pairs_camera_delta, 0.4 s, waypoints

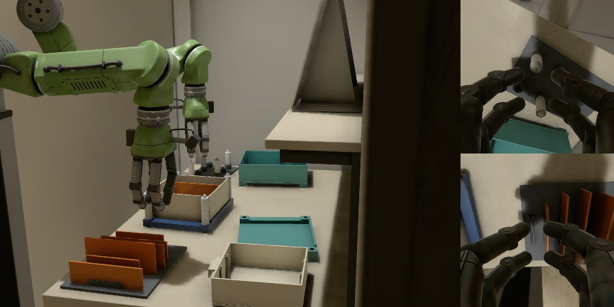R -144 89 1029, -2 96 26, -26 25 -93, 13, tips 18 -15 146, 18 14 146, -18 15 147, -18 -14 146. L -91 -9 1486, 2 97 25, -17 -24 96, 27, tips 19 22 146, 18 -21 146, -18 -21 146, -18 21 146. Base. Camera 447, -2 -97 -25

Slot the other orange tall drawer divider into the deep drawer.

R: position x=-33 y=+45 z=-86 rotation rx=+0.3 ry=-0.8 rz=+1.7 grip=-1 thumb thumb_x=+0 thumb_y=+0 thumb_z=+0 index index_x=+0 index_y=+1 index_z=+0 middle middle_x=+0 middle_y=+0 middle_z=+0 ring ring_x=+0 ring_y=+0 ring_z=+0 | L: position x=+0 y=+0 z=+0 rotation rx=+0.1 ry=+0.0 rz=+0.0 grip=+1 thumb thumb_x=+0 thumb_y=+0 thumb_z=+0 index index_x=+0 index_y=+0 index_z=+0 middle middle_x=+0 middle_y=+0 middle_z=+0 ring ring_x=+0 ring_y=+0 ring_z=+0 | base forward=+0 left=+0 turn_left=+0.0
